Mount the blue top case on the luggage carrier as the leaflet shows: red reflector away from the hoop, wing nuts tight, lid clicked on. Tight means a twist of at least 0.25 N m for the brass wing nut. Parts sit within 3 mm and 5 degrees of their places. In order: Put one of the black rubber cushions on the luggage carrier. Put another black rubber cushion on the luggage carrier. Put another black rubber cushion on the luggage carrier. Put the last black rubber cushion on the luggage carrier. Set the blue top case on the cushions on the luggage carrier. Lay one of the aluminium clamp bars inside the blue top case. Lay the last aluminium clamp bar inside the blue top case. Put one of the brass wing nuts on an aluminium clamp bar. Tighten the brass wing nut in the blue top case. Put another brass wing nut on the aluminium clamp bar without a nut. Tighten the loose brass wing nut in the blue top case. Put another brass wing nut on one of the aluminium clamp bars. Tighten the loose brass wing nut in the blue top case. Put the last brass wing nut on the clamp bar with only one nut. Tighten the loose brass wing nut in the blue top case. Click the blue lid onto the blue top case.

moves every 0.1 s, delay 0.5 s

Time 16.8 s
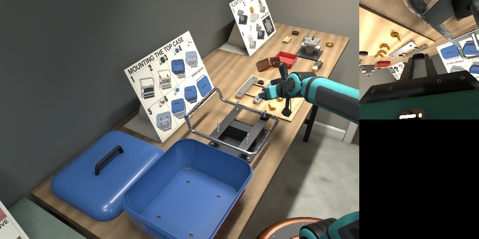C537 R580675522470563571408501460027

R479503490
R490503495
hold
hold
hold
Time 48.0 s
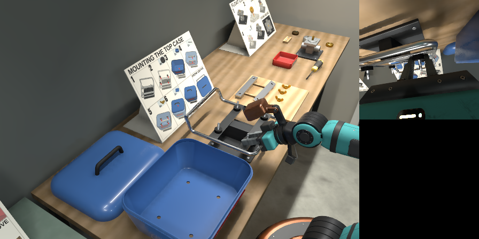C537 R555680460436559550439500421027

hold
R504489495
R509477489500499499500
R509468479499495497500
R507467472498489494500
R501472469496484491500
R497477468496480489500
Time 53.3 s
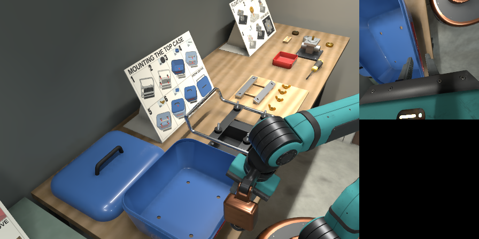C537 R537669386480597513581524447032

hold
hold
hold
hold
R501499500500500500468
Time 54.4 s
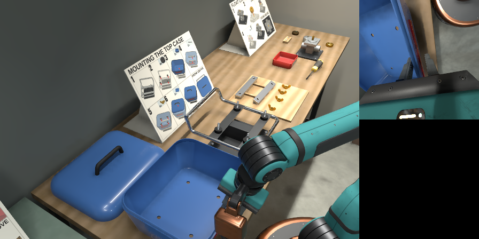C537 R533683388480597513582524447012

R500473502
R504455508
R510443516
R518439527
R524442536
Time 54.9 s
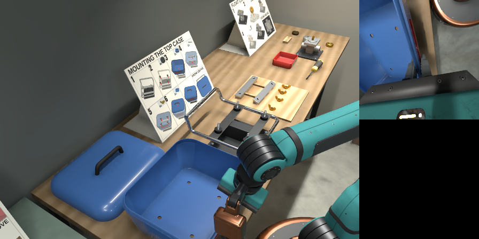C537 R534683388482598512582522447011

R529449544
R532456549502500503500
R534463552
R535468554
R534476552
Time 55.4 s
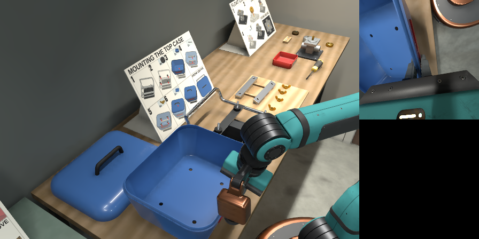C537 R537666393482598511582521447011

R532484550
R529491547
R528496544
R526499543
R526500541
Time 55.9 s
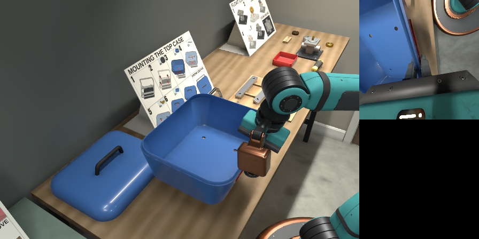C537 R548651410481598511582521447011

R525500541
R525500540
R524500540
R524501540
R525501541
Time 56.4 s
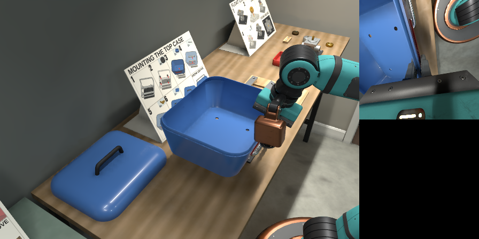C537 R560648431481598510582522448011

R525501542
R526502543
R526503544502500501500
R524506540
R521509533
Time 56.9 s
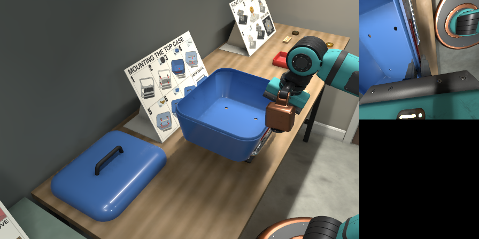C537 R570649446481598511582522448011

R515508523
R508505513
hold
hold
R500498501502500503500
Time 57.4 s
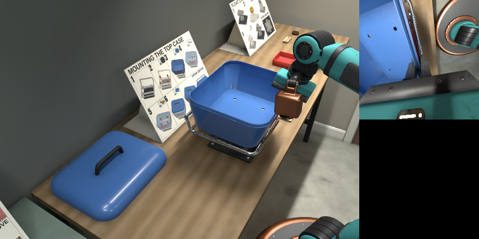C537 R579651461481598511583522448010

R500498501502500504500
hold
R501498500502500504500
hold
R500498500502500503500
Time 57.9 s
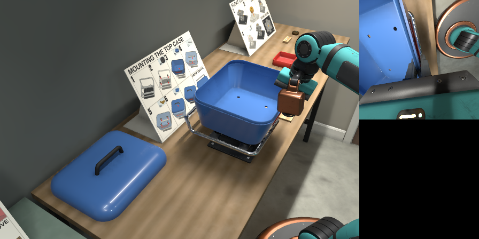C537 R583653467482598511583521448010

R500497500
hold
R500497500501500501500
R500497500500500499500
R500497501499500498500
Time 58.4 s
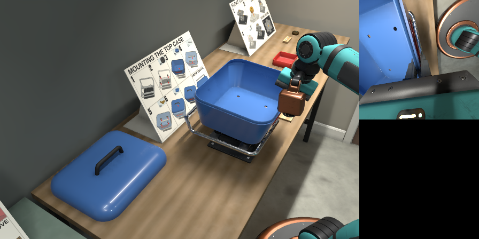C537 R583654467480597512582523448010

R500497501498499498500
hold
R500497500500500501500
hold
hold
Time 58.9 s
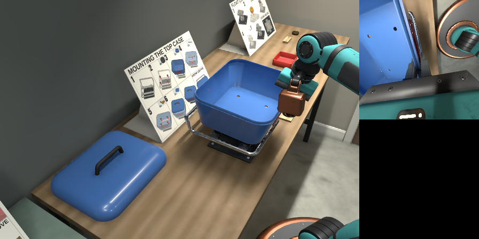C537 R583653467482598512582521448010

hold
hold
hold
R500497501
hold
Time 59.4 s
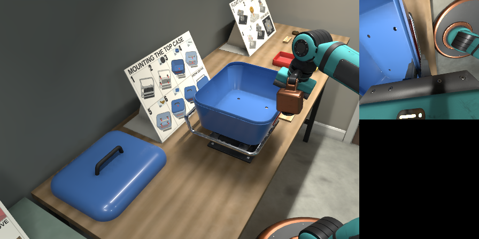C537 R583653467485598509583517447010

hold
hold
R498502501
R497507501
R497511501501500501500
R499511500
R500507500
hold
R500499500
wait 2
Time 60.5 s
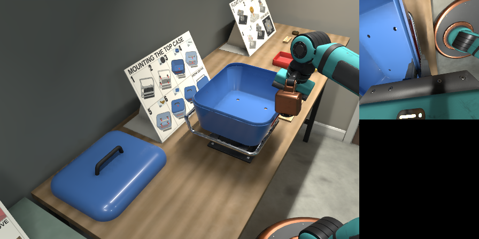C537 R582655467485598509583517447010

R500502500
R500506500
R500509500
R500509500
R500506500
hold
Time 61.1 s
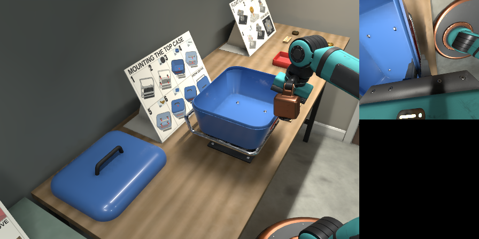C537 R582658467486599509583516447010

hold
hold
R500499500500500500522
hold
hold
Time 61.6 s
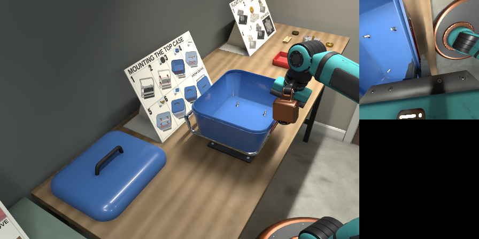C537 R582662467486599509583516447010

hold
hold
hold
hold
hold
R501500500
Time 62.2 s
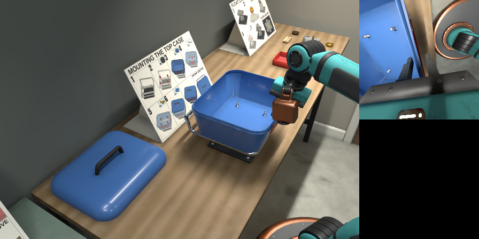C537 R582662467487599508584516447032

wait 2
R503486499
R505470498
R506450497
R506440500500500499504
R503445518499500499500
R501458540499500498500
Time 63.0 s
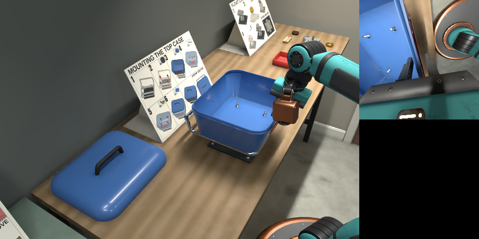C537 R582662467486599509583516447032

R498475560498500498500
R497487571498500497500
R497495575498500497500
R497499576499501497500
R497503575499501497500
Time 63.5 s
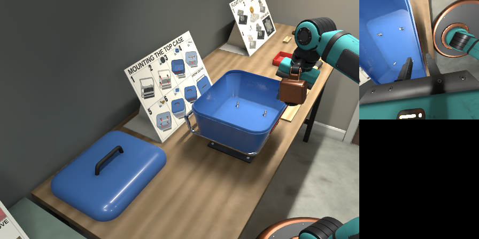C537 R584643468486599509584516447036

R498507574499500497500
R498513573499500497500
R498517572499500498500
R498522571499500498500
R497525569499500498504
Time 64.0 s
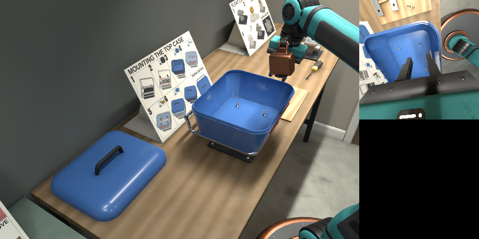C537 R582639499490599506584511447036

R497530567499500497500
R497533565
R498536563499500497500
R498538563
R498540561499500497500
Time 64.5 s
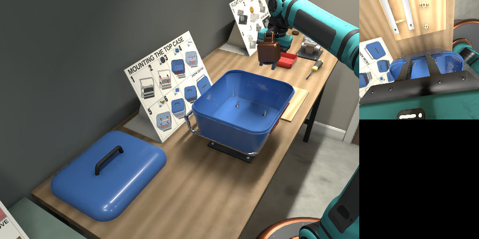C537 R581645525493600503584508447036

R497541560
R497543557499500498503
R498544554499500498500
R499542541499500498497
R499536527
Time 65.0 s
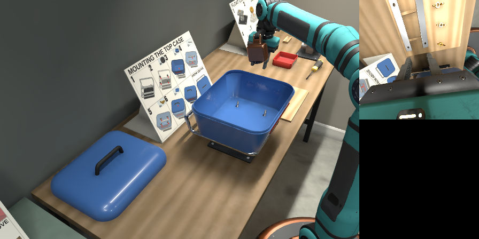C537 R579660553497600501584503447040

R500523512
hold
hold
hold
hold
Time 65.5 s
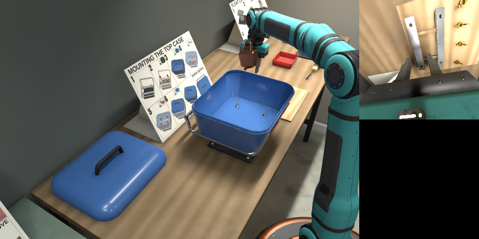C537 R578676572500600499585500447040

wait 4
R500498497
hold
hold
R500498498
hold
hold
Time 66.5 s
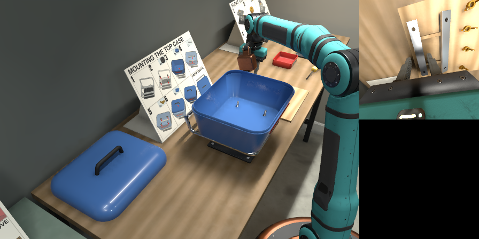C537 R578681574500600499585500447040

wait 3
R500508499
R500518499
R500530499
R500535499
R500532499
R500525499
R500515499
